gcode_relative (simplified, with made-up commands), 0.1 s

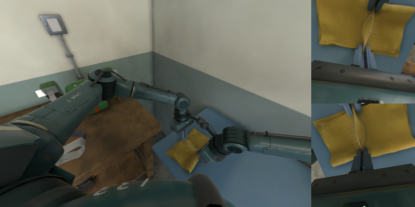R 392 -79 31, 16 24 -96, 84 -53 1, 4. L 446 3 32, -16 -24 -96, -85 53 0, 7. Base. Head 20 41. Camera 109 29 530, 71 26 -66, 35 -94 0

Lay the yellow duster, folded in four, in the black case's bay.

T1 G91 G1 X0.3 Y0.5 Z19.3 A0.0 B0.0 C0.0 S5.8
T2 G91 G1 X0.1 Y0.1 Z18.9 A0.0 B0.0 C0.0 S6.5
